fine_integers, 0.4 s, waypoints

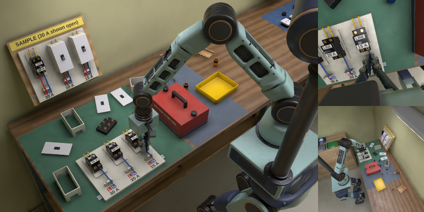R 360 337 844, 0 0 -100, 0 -100 0, 3. Base. Camera -326 814 1920, 55 -44 -71, -62 -79 1
35961,33685,84420,31414,-5,-24,315,0,0,0

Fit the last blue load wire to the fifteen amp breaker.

35952,33677,84421,31412,-9,-29,1853,-4,1,0
